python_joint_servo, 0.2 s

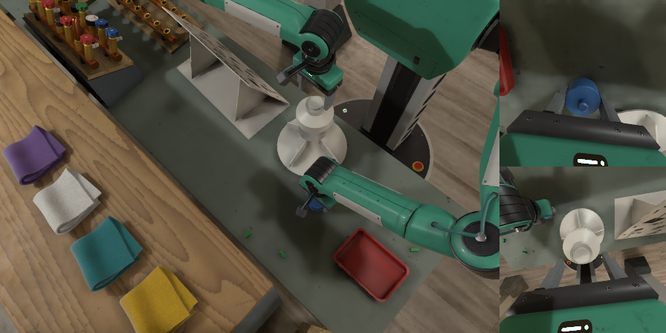R joints 102 27 -94 133 -81 83 -74, 351 -53 307, 0 0 -100, -1 -100 0, 74. L joints 82 26 -118 106 -108 62 -93, 471 90 28, 0 1 -100, 0 -100 -1, 58. Torso joints 660. Camera 757 266 1076, -19 -35 -92, -72 68 -11
right.servo_j([1.781, 0.469, -1.645, 2.328, -1.419, 1.456, -1.290])
right.gripper.move(0.074)
left.servo_j([1.426, 0.457, -2.068, 1.858, -1.885, 1.087, -1.628])
left.gripper.move(0.058)
torso.move(0.660)

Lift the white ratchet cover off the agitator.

right.servo_j([1.780, 0.470, -1.647, 2.325, -1.420, 1.457, -1.294])
left.servo_j([1.423, 0.458, -2.070, 1.857, -1.891, 1.082, -1.626])
left.gripper.move(0.048)
